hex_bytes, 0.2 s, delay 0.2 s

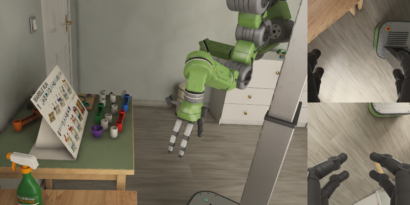R 331 568 1557, 0 100 0, -52 0 -86, 38, tips 18 -27 147, 18 27 147, -18 27 147, -18 -27 147. L 149 467 755, 0 100 0, 52 0 85, 126, tips 18 74 147, 18 -74 147, -18 -74 147, -18 74 147. Base. Camera 688, 4 41 91, 100 -9 0

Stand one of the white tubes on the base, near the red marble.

8027FA801800800800B2C8008008008008008008008008008008008007FD8067FD80080080000080080080080080080080080080080080080087469B8DF
